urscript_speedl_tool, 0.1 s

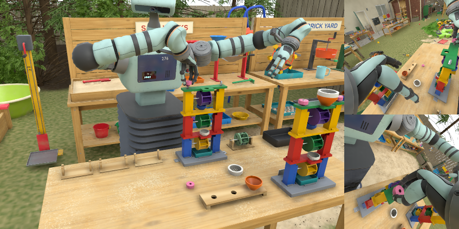R 61 252 983, 0 100 0, 70 0 71, 20, tips 13 22 104, 18 56 105, 3 55 105. L 373 213 999, -49 87 10, 21 0 98, 81, tips 13 10 103, 18 -89 104, 3 -90 105. Base. Camera 594, 0 37 93, 100 -1 0

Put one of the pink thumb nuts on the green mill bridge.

speedl(in_tool([0.005, 0.007, 0.002, 0.00, 0.00, 0.00]), a=5) # right
rq_move(237) # right
set_thumb([0.000, 0.000, 0.000]) # right
set_index([0.000, 0.000, 0.000]) # right
set_middle([0.000, 0.000, 0.000]) # right
speedl(in_tool([0.000, 0.000, 0.000, 0.00, 0.00, 0.00]), a=5) # left
rq_move(0) # left
set_thumb([0.000, 0.000, 0.000]) # left
set_index([0.000, 0.000, 0.000]) # left
set_middle([0.000, 0.000, 0.000]) # left
set_base([0.000, 0.000, 0.00])
